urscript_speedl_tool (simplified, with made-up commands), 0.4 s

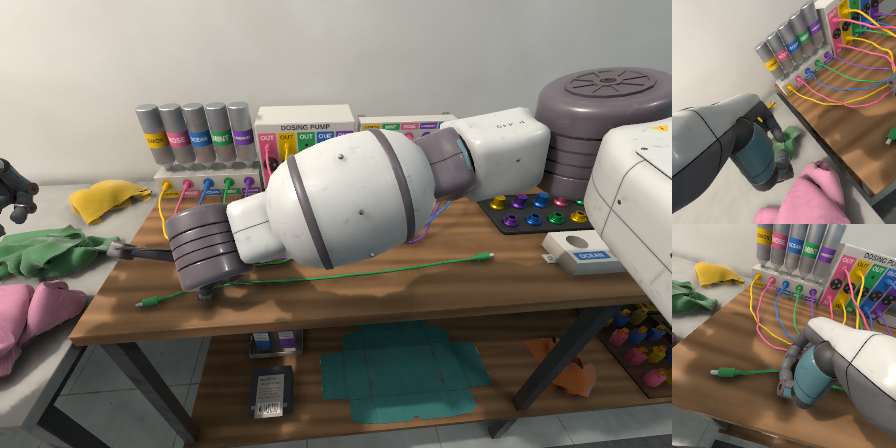R -233 442 376, -31 95 0, -1 0 100, 0, tips 24 49 135, 28 64 136, 9 57 77. L -518 307 379, 0 100 0, -9 0 -100, 5, tips 24 -40 133, 27 -76 136, 9 -54 93. Base. Head -5 38. Camera 1246, 0 62 79, 100 0 0

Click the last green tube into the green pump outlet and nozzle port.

right: speedl(in_tool([-0.004, -0.001, 0.005, 0.00, -0.01, -0.01]), a=5)
right: rq_move(255)
right: set_thumb([0.003, 0.004, -0.004])
right: set_index([0.003, -0.002, -0.004])
right: set_middle([0.000, -0.003, 0.006])
left: speedl(in_tool([0.000, 0.000, 0.000, 0.00, 0.00, 0.00]), a=5)
left: rq_move(245)
left: set_thumb([0.000, 0.000, 0.000])
left: set_index([0.000, 0.000, 0.000])
left: set_middle([0.000, 0.000, 0.000])
set_base([0.000, 0.000, 0.000])
set_head([0.00, 0.00])
